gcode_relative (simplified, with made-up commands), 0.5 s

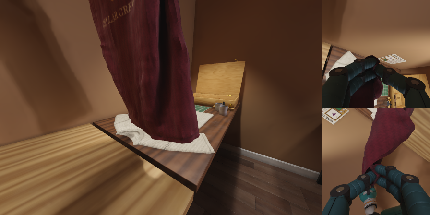R 415 -9 710, 64 55 -54, -76 32 -57, 0, tips 0 -8 146, 12 6 147, -12 7 147. L 644 267 708, 83 17 -53, 54 -45 71, 0, tips 0 6 142, 12 -8 145, -12 -7 145. Base. Head 0 14. Camera 203 -1 287, 97 0 -24, 0 -100 0

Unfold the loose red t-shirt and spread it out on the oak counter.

M100 (base) -0.8 0.9 0.1
